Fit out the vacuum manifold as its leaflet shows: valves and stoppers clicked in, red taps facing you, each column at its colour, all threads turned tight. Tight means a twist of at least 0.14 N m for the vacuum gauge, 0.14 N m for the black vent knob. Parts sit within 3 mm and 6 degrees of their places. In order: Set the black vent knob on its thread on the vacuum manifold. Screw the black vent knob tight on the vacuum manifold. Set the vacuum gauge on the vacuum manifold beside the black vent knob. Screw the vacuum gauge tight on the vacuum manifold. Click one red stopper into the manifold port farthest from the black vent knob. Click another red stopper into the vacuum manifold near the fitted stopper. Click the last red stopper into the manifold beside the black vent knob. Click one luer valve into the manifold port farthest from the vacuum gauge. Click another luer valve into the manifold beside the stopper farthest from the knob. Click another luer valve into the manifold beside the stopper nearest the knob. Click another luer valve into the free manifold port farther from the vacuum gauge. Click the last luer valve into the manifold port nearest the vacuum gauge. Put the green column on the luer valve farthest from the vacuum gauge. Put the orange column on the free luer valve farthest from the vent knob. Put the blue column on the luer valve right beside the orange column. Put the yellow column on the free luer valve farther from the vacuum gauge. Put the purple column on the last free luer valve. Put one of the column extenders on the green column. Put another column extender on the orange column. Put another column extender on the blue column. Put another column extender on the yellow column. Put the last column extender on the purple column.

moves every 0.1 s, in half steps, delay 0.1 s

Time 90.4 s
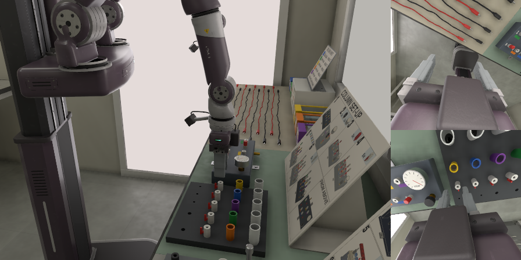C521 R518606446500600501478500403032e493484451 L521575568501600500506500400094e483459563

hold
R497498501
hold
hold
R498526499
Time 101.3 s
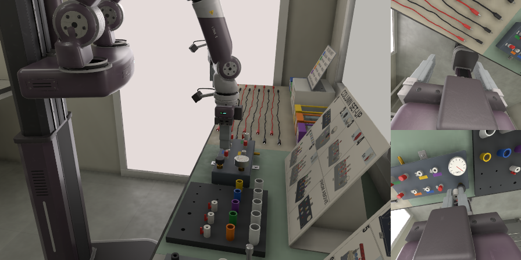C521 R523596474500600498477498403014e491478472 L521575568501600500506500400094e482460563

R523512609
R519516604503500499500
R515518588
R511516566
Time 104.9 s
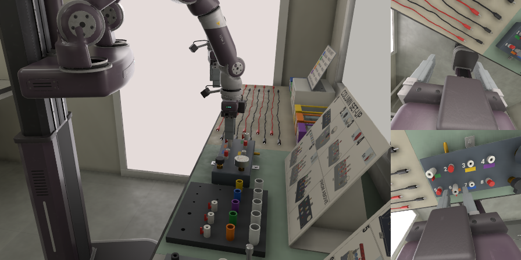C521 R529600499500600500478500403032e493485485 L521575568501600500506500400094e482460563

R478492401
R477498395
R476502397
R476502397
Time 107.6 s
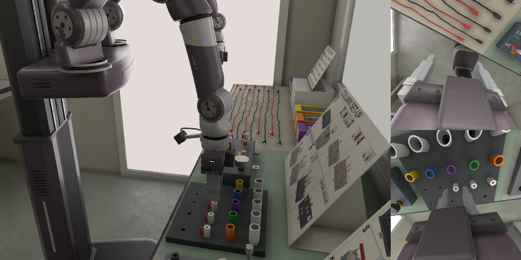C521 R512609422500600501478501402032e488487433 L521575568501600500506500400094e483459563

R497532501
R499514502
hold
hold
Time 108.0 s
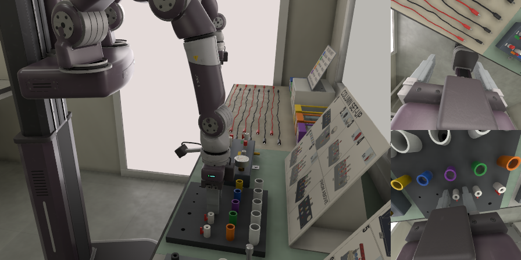C521 R512617422499600500478500402032e490495433 L521575568501600500506500400094e482459563

R497498501498500499468
R497498501
hold
hold
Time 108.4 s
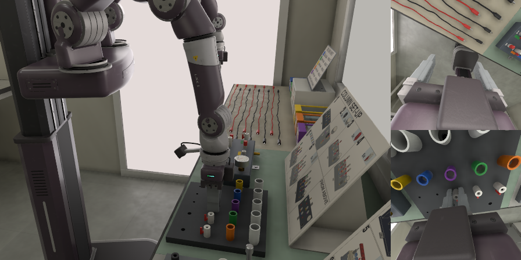C521 R512617423500600499478499402014e490494433 L521575568501600500506500400094e483459563

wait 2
R500472500
R501448506
R505436535
R512440568502500501500
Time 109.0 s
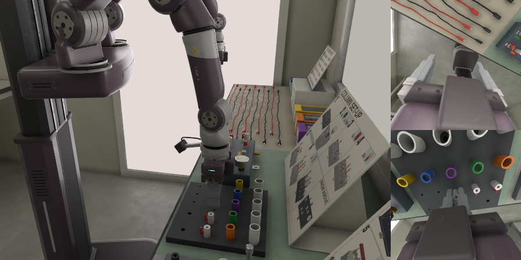C521 R512612423500600499478499402014e489490434 L522575568500600500506500400094e483459563

R519448593
R521460601
R521470604
R521476604
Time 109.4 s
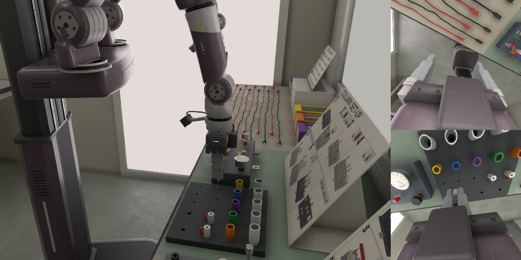C521 R516600442500600499478499402014e490479450 L521575568500600500506500400094e483459563

R520480606
R520486606503500499500
R520492606
R521496608
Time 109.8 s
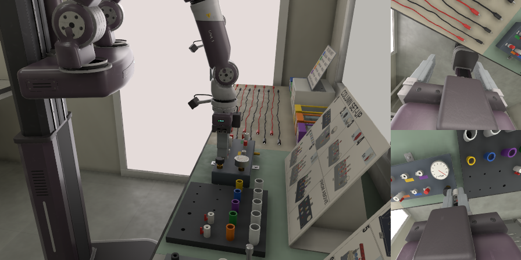C521 R521597463500600499478499402014e491478465 L521575568501600500506500400094e483459563

R521502608
R521510604
R517518586
R511520563
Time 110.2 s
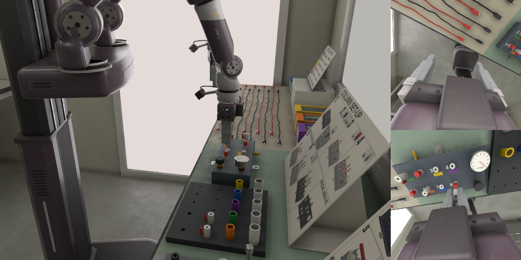C521 R525598482499600499478499402014e492480475 L521575568501600500506500400094e483459563

R505514532
hold
R499500502
hold
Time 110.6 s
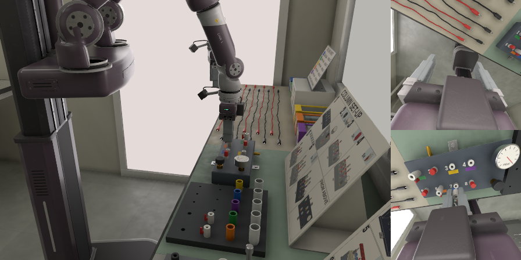C521 R527601491500600500478500402014e493484481 L521575568501600500506500400094e482459563

R497500501
R498510499
R497522498501502498500
R497524498
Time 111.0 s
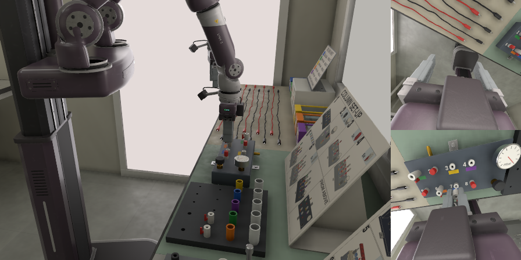C521 R527602491500600500478500402014e494486481 L521575568501600500506500400094e482459563

R498520499
R498520499
R497522498
R497526501
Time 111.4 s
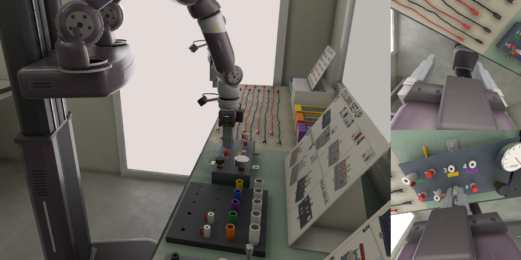C521 R527606491501600500477500403014e494489481 L521575568501600500506500400094e483459563

R497532501
R496530499
R496522499
R496508499
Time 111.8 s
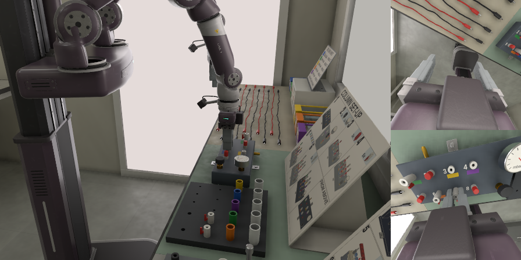C521 R527608491501600500477500403014e495490481 L521575568501600500506500400094e483460563

R496496499
R496492499
hold
hold
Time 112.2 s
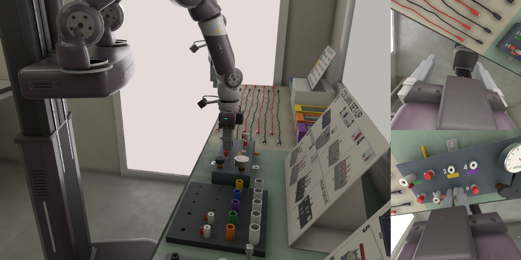C521 R527608491500600500477500403014e494490481 L522575568500600500506500400094e482459563

hold
R497492501499500502518
hold
hold
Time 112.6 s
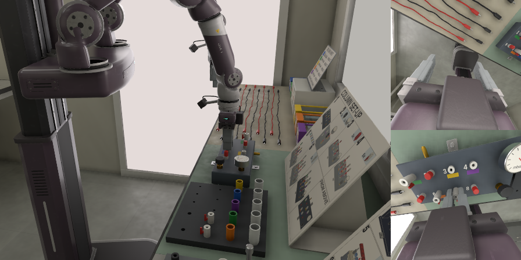C521 R527608491500600500477500403016e495490481 L522575568500600500506500400094e482459563

hold
hold
hold
hold
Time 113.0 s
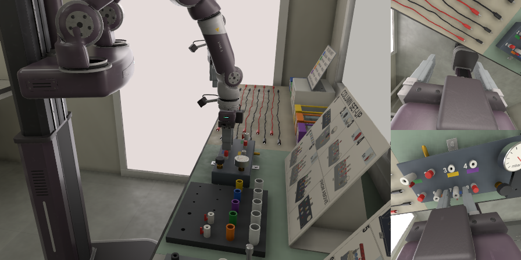C521 R527607491500600500477500403032e494489481 L521575568501600500506500400094e482459563

R497498498
hold
hold
hold
R499474497
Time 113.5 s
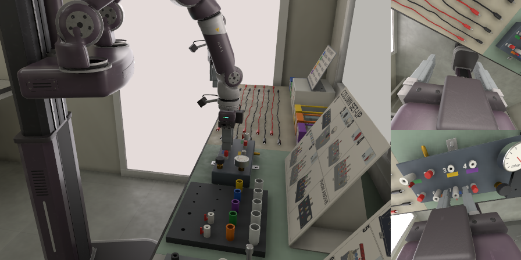C521 R527607491500600500477500403032e494489481 L521575568501600500506500400094e482459563

R497452491
R489456459
R481478422
R477492398
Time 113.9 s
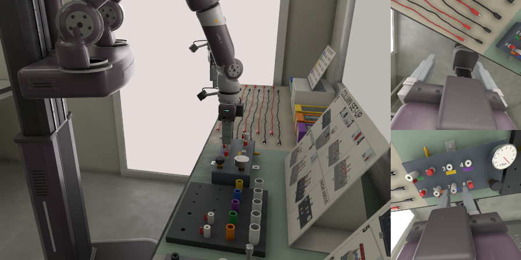C521 R526600488500600500477500403032e493483478 L521575568501600500506500400094e482459563

R478498393500500500500
R475502394
R476502397
R475504398
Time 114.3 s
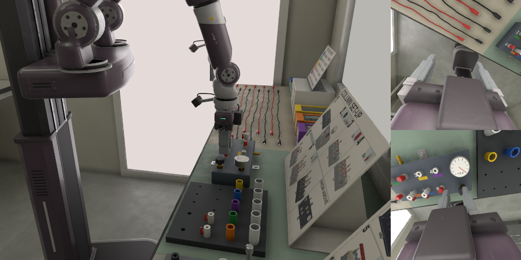C521 R522600466500600501478501403032e492480464 L521575568501600500506500400094e483459563

R474504396
R477506395
R476508397
R474510396
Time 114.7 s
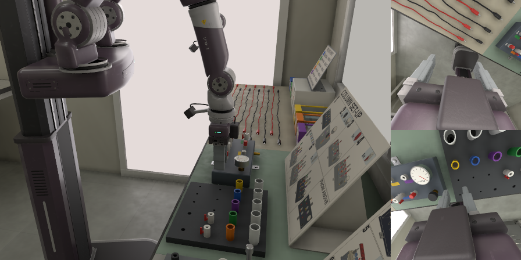C521 R517601445500600501477501403032e491479450 L521575568501600500506500400094e483459563

R476512397
R477514398497498501500
R477516402
R479516416
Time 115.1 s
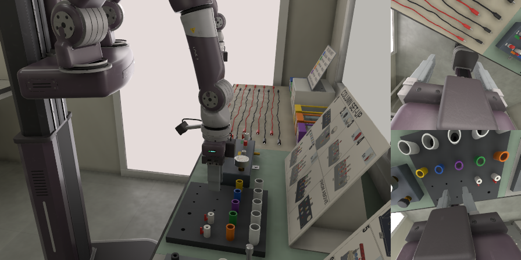C521 R512604421500600501478501402032e487483431 L521575568501600500506500400094e483459563

R484516438
R489510466
R496502488
hold
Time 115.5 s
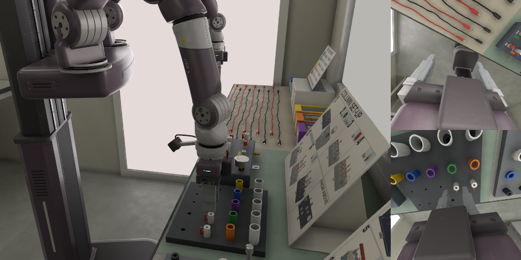C521 R509607410500600501478501402032e485486426 L521575568501600500506500400094e483459563

R499498502
hold
hold
R499498502
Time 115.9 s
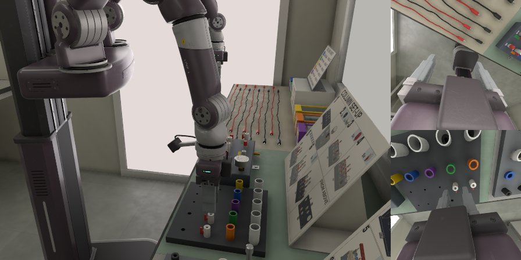C521 R509607411500600500478500402032e485486426 L521575568501600500506500400094e483459563

hold
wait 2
R498526503
R498552503
R498552503
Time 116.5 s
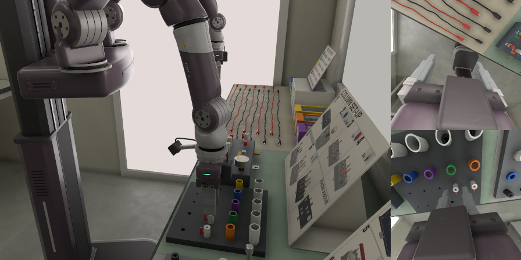C521 R509612411500600500478500402032e487491425 L521575568501600500506500400094e483459563

R497532501
R497514501
hold
hold
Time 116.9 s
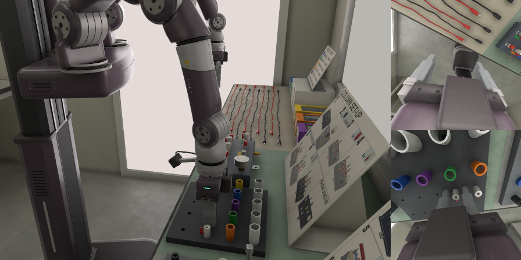C521 R509617411500600500478500402032e487495425 L521575568501600500506500400094e483459563

R499496502500500500468
R499498502
hold
hold
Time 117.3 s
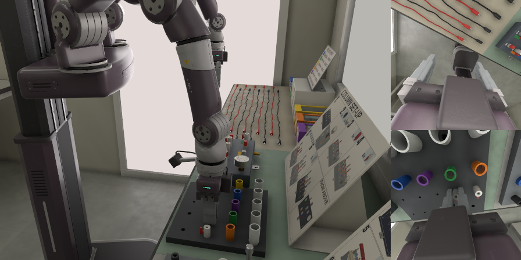C521 R509617411500600500478500402014e487495425 L521575568501600500506500400094e483459563

R497498501
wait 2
R499472502
R501448506e487456513
R514440536e494454537
R526446573e508456556 Le500500500
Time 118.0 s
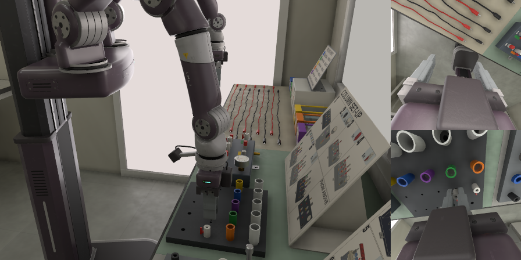C521 R510612411500600500478500402014e486491426 L522575568500600500506500400094e483459563

R535454594
R538462598
R539468599
R538472601
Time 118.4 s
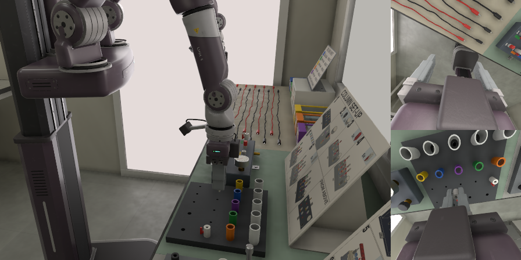C521 R517601431500600499478499402014e489481443 L522575568500600500506500400094e483460563

R537476602
R537478602
R540482602
R539488603
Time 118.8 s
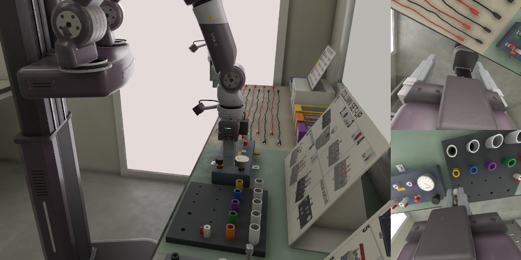C521 R525597451500600499478499402014e492479457 L521575568501600500506500400094e482459563

R540492605504500498500
R539498603
R538506601
R535516598
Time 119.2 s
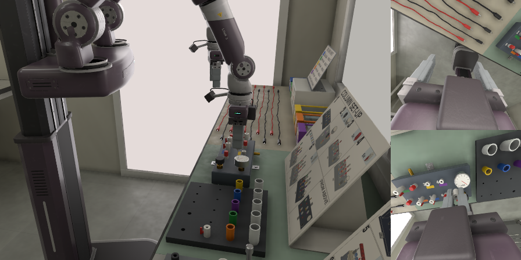C521 R533596473500600500478500402014e495482470 L521575568501600500506500400094e482459563

R529524582
R521528558
R511518529
hold
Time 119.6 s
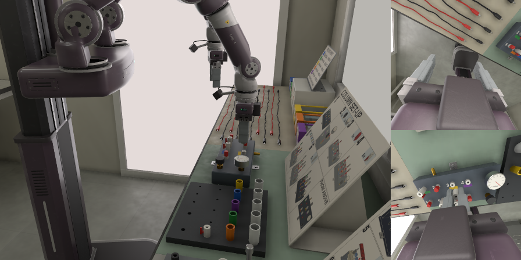C521 R539600487500600500478500402014e497488477 L521575568501600500506500400094e482459563

R499498502
hold
R498502499
R498512499
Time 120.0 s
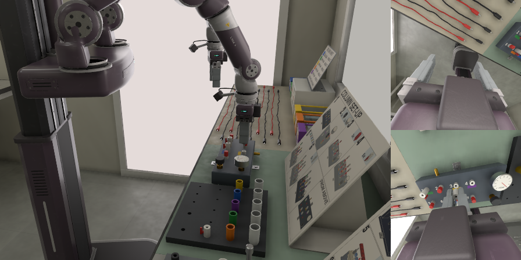C521 R539601488500600500478501402014e497489478 L521575568501600500506500400094e482459563

R498520499500502500500
R498522499
R498520499
R498520499
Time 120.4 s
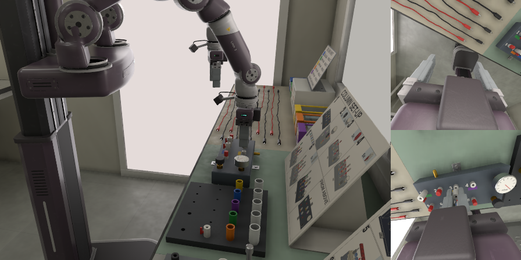C521 R539605488500600500477500403014e498493478 L521575568501600500506500400094e482459563

R497522501
R497528501
R497534501
R496530499
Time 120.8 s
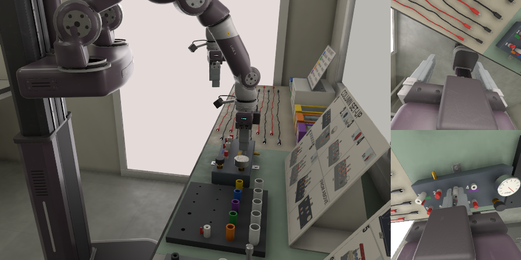C521 R539608488501600500477500403014e499496478 L521575568501600500506500400094e483460563

R496524499
R496510499
R496496499
R496494499
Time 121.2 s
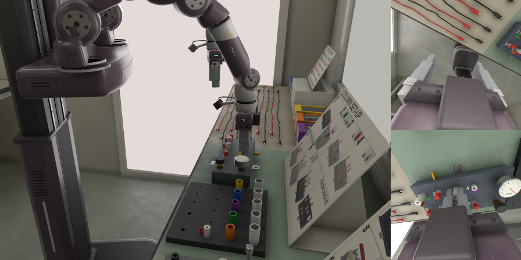C521 R540608488501600500477500403014e499495478 L521575568501600500506500400094e483460563

hold
R496494499500500500500
hold
R497494501500500500518
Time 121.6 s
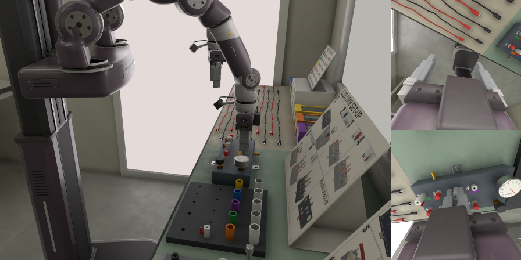C521 R540608488501600500477500403014e499495478 L521575568501600500506500400094e482459563

hold
hold
hold
hold
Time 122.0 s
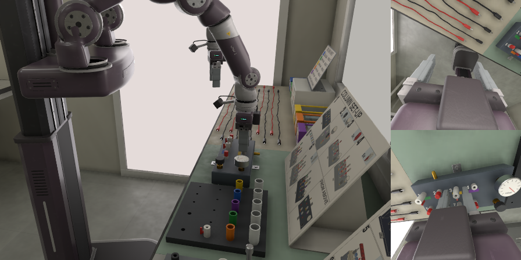C521 R539607488501600500477500403032e499494478 L521575568501600500506500400094e482459563

R498498499
hold
hold
hold
R498474499
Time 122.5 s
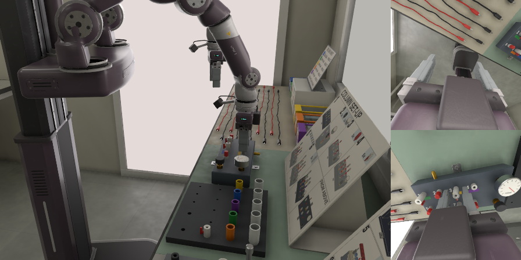C521 R539607488500600500477500403032e499494478 L521575568501600500506500400094e482459563

R496452492
R485456458
R471476422
R464488400499500502500
